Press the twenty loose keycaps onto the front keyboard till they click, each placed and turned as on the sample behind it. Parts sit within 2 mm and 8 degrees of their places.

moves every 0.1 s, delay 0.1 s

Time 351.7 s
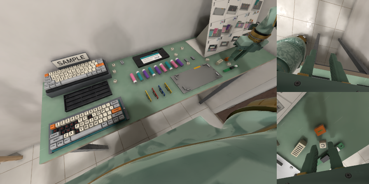C560 R638602361499600499599501489023e624535291 L374582241501600499461501592030e376550172 E476560

hold
hold
hold
R500507500
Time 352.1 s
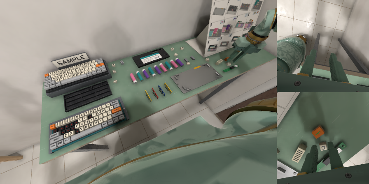C560 R638604361499600499598501480023e624535292 L374582241501600499461501592030e376550172 E476560

R500515500
R500514499
R499507500
hold
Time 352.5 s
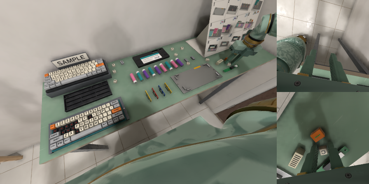C560 R638609361499600499598501480023e623535293 L374582241501600499461501592030e376550172 E476560

hold
hold
R501499499501500500491
hold
hold
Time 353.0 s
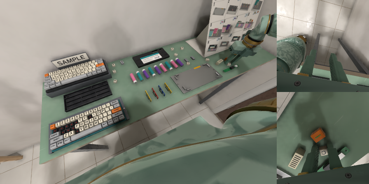C560 R638609361499600500598501480017e624536292 L374582241501600499461501592030e376550172 E476560

hold
R500500500500500500495
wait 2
R498490499
R494479497500498500500
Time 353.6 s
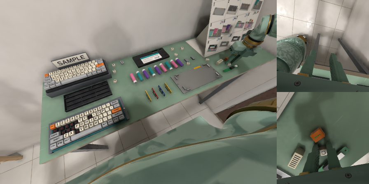C560 R638608361499600500598501480017e624535292 L374582241501600499461501592030e376550172 E476560

R481473492500492500500
R467475486499483500500
R452483481499475500500
R442492477499470500500e507507482
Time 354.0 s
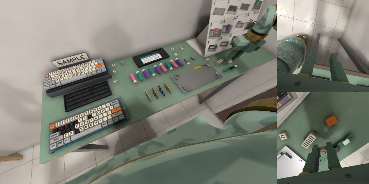C560 R625598356500600500600500502017e628536284 L374582241501600499461501592030e376550172 E476560

R438498475499467500500e504506487
R437500474499467501500e502504492
R437500474499467501500e501500498
R437501473499466501500e498499504
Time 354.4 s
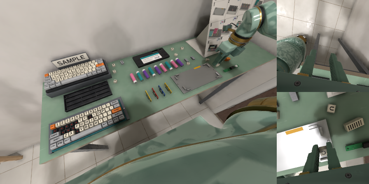C560 R599598346501600501589499546017e629538280 L373582241501600499461501592030e376550173 E476560

R436501473499466501500
R437501473499466501500
R437501472499466501500
R437501471499467501500
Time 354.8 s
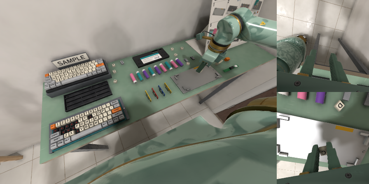C560 R577598337501600500561499579017e628537284 L373582241501600499461501592030e376550172 E476560

R437500471499467501500
R437500470499466501500
R437500470499466501500e466484545
R438501469499466501500
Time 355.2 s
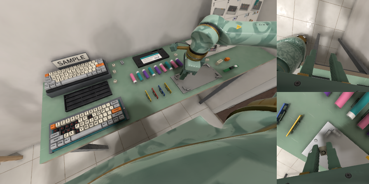C560 R548598324501600500513500599017e616531304 L373582241501600499461501592030e376550172 E476560

R438500469499466500500
R438501467499467500500
R439500467499467501500
R440500466499466501500
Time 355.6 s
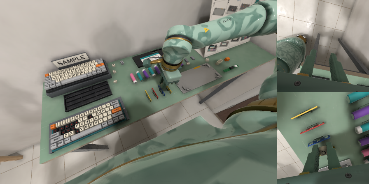C560 R526598313502600501471500596017e599526319 L373582241501600499461501592030e376550172 E476560

R440500465499466501500
R439501465499467501500e420494518
R440501465499467501500
R440500464499466500500
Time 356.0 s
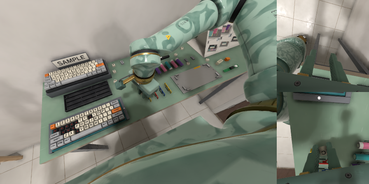C560 R499598299501600501427500568017e559523331 L374582241501600499461501592030e376550172 E476560

R441500463499466500500
R441500463499466500500
R442500463498467501500
R442500463499467501500
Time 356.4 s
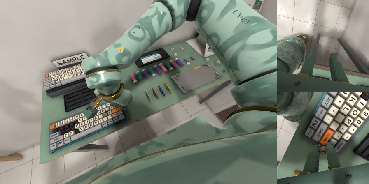C560 R474598285502600500403501526017e529522326 L374582241501600499461501592030e376550172 E476560

R442500462499466501500
R443500462499466500500
R447501465499469500500
R453501470500473501500
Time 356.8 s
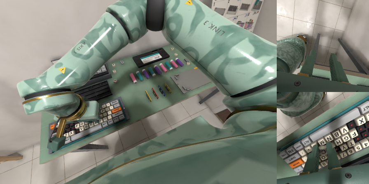C560 R451598271502600500402502480017e505522312 L374582241501600499461501592030e376550172 E476560

R464503476500480501500
R476505483499488501500
R488504491499494501500
hold
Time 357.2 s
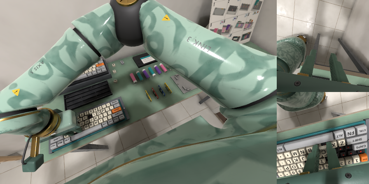C560 R440599264502600500408501461017e497523304 L374582241501600499461501592030e376550173 E476560

hold
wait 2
R500502500
R500505500
R500505499
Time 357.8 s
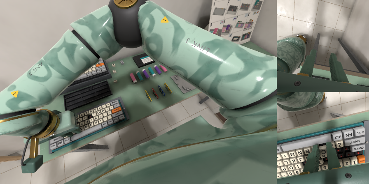C560 R440600264501600500408501460017e496524303 L374582241501600499461501592030e376550172 E476560

R500504499500500500510
R501502500500500500505
R500501500
hold
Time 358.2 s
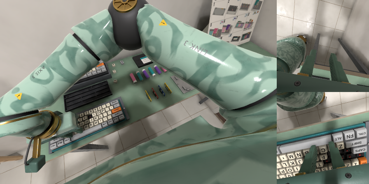C560 R440601264501600500408501460022e496525303 L374582241501600499461501592030e376550172 E476560

R500500500
R499497503
R498494505500500500478
R498495504
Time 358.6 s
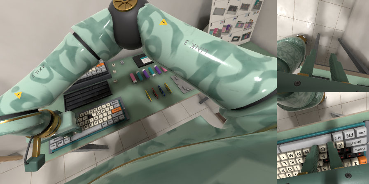C560 R440601265501600500408501460007e496524303 L374582241501600499461501592030e376550172 E476560

R500500502
R500503500
R500505500
R500508500
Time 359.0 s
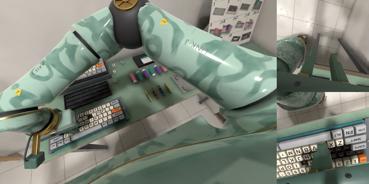C560 R439601265501600500408501460000e496524304 L374582241501600499461501592030e376550172 E476560

R501510500
R501511500
hold
hold
R501504500
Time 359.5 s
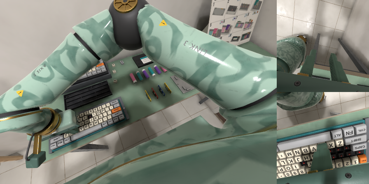C560 R439602266501600500408500460000e496525304 L373582241501600499461501592030e376550173 E476560

R503497501500501500523
R511492506500509500500e510498511
R522488513500520500500
R536491522500534500500
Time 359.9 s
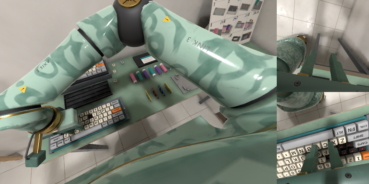C560 R444599268501600500404501473023e500524308 L374582241501600499461501592030e376550172 E476560

R544496529500545500500
R548499532500552500500
R550499532500555500500
R550499531500557499500
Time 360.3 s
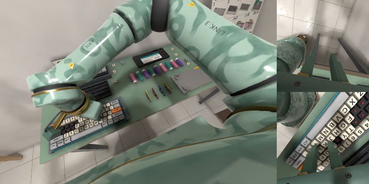C560 R463598280500600500409500542023e519524322 L374582241501600499461501592030e376550172 E476560

R550500531500558499500
R550500532500557499500e558512521
R551500532500557499500
R551500532500557499500
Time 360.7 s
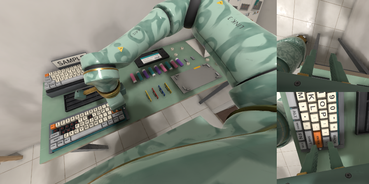C560 R481598291500600499459501591023e537527329 L374582241501600499461501592030e376550172 E476560

R550500531500557499500
R550500531500557499500
R551500532500557499500
R551500532501557499500
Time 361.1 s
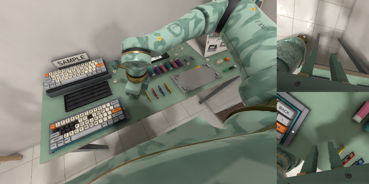C560 R504598306500600499548501588023e571533330 L373582241501600499461501592030e376550172 E476560

R550500532501557499500
R550500531500557499500
R551500532500557500500
R551500532500557500500
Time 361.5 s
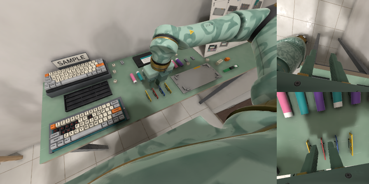C560 R522598317500600499594501535023e591535324 L373582241501600499461501592030e376550172 E476560

R548500530500553499500
R531500518500534499500
R512499507501514499500
hold
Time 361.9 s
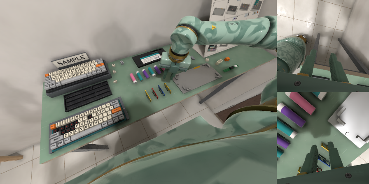C560 R537598326500600499597500474023e608537312 L373582241501600499461501592030e376550172 E476560

hold
R520500513500522500500
R540500525500545500500
R551500531500556500500
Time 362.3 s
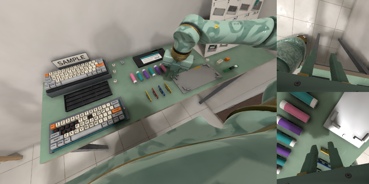C560 R545598331500600500584500446023e613537307 L374582241501600499461501592030e376550172 E476560

R551500531500557500500
R550499531500557500500
R550499531500557500500
R550499531500556500500
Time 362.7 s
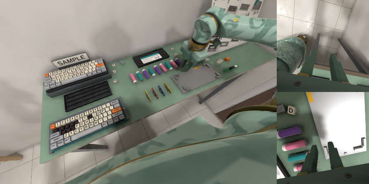C560 R563598342500600499528499404023e619536299 L373582241501600499461501592030e376550172 E476560

R550500530500556499500
R549500530501556499500
R549500530501557499500
R549499531500557500500
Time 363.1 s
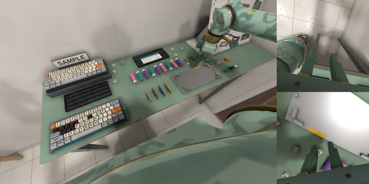C560 R584598355500600499449499414023e622535295 L373582241501600499461501592030e376550172 E476560

R549501531500556500500
R544505528500552499500e494500510
R538509523501546499500e493500511
R525512517501533499500
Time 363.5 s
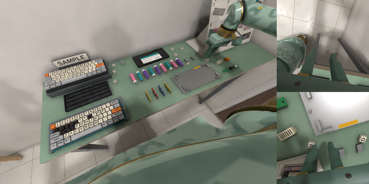C560 R603599367499600499403499475023e621536297 L373582241501600499461501592030e376550172 E476560

R514515509501520499500
R505511504501509500500
hold
R500500499500500500500
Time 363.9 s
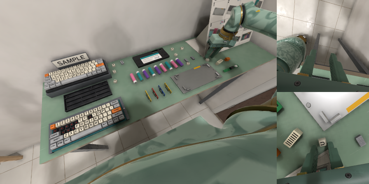C560 R609604370499600500400499501023e619537300 L373582241501600499461501592030e376550172 E476560

R500499499
hold
R500501500
R500508500
R499514500
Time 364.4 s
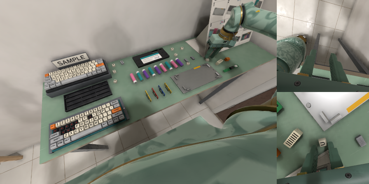C560 R609605370499600499400499501023e619537300 L373582241501600499461501592030e376550172 E476560

R499513500
R500507500
hold
hold
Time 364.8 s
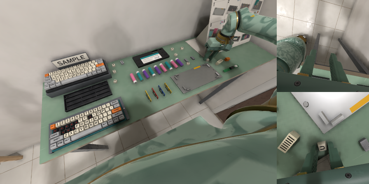C560 R609609370499600499400499501023e618538301 L373582241501600499461501592030e376550172 E476560

R500499499500500500491
hold
hold
R500500500
R500500500500500500495
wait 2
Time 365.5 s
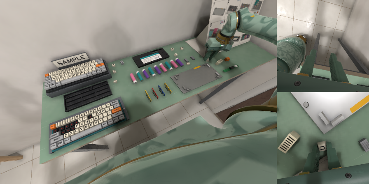C560 R609609370499600499400499501017e618538301 L373582241501600499461501592030e376550172 E476560

R498489499
R494479496
R482473489500495500500
R468474481500489500500
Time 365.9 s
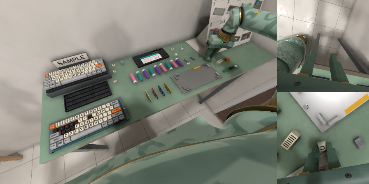C560 R607604369499600499400499500017e619537299 L373582241501600499461501592030e376550172 E476560

R453483473500483500500
R444493468500480500500
R440499465499478500500
R441500465499478500500
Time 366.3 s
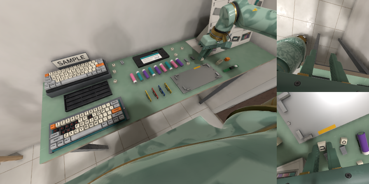C560 R587598358500600501403501476017e622535295 L373582241501600499461501592030e376550172 E476560

R444500467499480501500
R449500470499482501500e491509511
R448500470499481501500e488515515
R444502467499480500500e483521520
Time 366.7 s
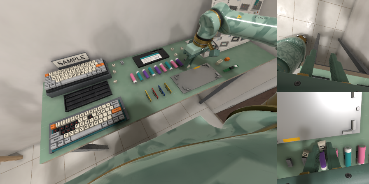C560 R564598345501600500414501450017e620537298 L373582241501600499461501592030e376550173 E476560

R440501465500479500500
R439500465499479500500
R440499465499478501500
R440500465499478501500
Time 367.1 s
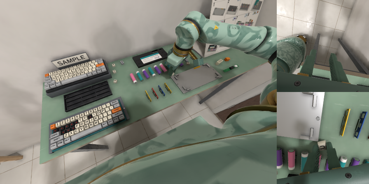C560 R537598330501600500436500423017e606547312 L373582241501600499461501592030e376550172 E476560

R440500464500478501500
R439500465500478500500
R440500465500478500500
R440500465499479500500
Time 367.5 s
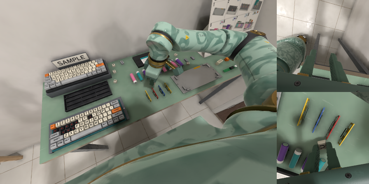C560 R514598317501600500460500408016e589551322 L373582241501600499461501592030e376550172 E476560

R441499464499479501500
R440499464500479501500
R440500465500478501500
R440500465499478501500
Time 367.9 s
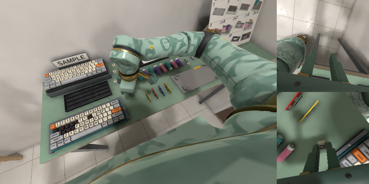C560 R486598301502600500493500400016e551553329 L374582241501600499461501592030e376550172 E476560

R441500465499479501500
R441499465500479501500
R443500467500479501500
R447501470499481501500
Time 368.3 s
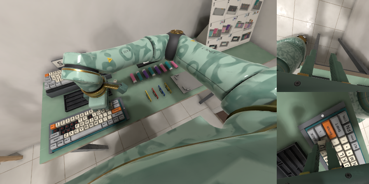C560 R465598289502600500521500402016e530552325 L374582241501600499461501592030e376550172 E476560

R458502476499485501500
R469504483500490501500
R482504490500495501500
R492502496500498501500
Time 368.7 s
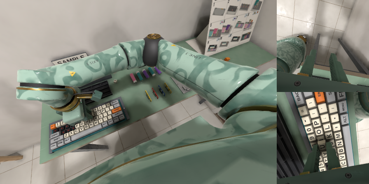C560 R449599280502600500539499408016e511550316 L374582241501600499461501592030e376550173 E476560

hold
hold
hold
R500502500
R500505500
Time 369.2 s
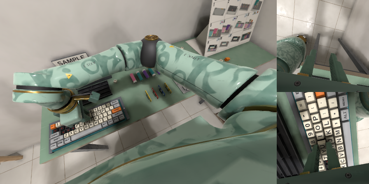C560 R448600279501600500540500408016e510550315 L374582241501600499461501592030e376550172 E476560

R501506500
R501504500500500501510
R500502500500500501506
hold
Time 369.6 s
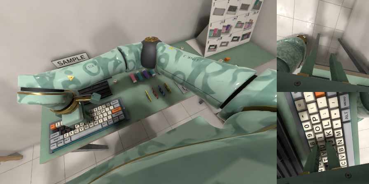C560 R448602279501600500540500408026e510552315 L373582241501600499461501592030e376550172 E476560

R500501501
hold
R502497502
R503494502500500500478
R503495501
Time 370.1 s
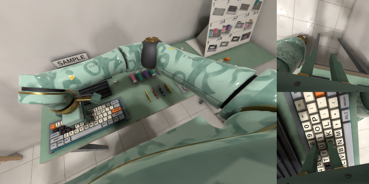C560 R448601279501600500540500408022e510551315 L374582241501600499461501592030e376550172 E476560

R501500500
R501503500
R500505499
R500508499
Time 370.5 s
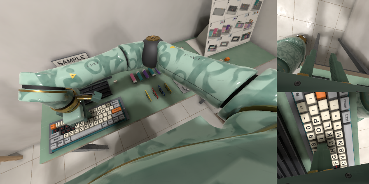C560 R448601280501600500540499408000e511551315 L374582241501600499461501592030e376550172 E476560

R500511499
hold
R500511500
hold
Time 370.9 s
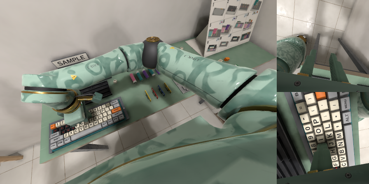C560 R448602280500600500540500408000e511552315 L373582241501600499461501592030e375550173 E476560

hold
R500504500
R500497500500500499523
R500488499
R500481499
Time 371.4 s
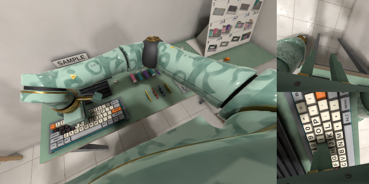C560 R449601280501600500540500408003e511551315 L374582241501600499460501592030e376550172 E476560

R501483499
R500488500
R500494500
hold
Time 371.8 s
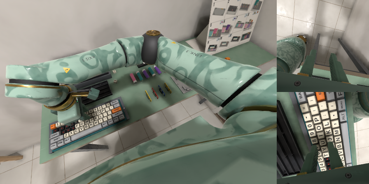C560 R448595280501600500540500408023e510547316 L374582241501600499461501592030e376550172 E476560

hold
B500501500
B500507501
B501517501
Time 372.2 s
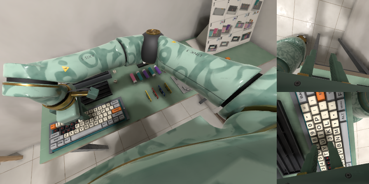C560 R448595280501600500540500408023e510547316 L373582241501600499461501592030e376550172 E476560

R499500499500500500500 B501523502
R498500499 B501521502
hold
hold
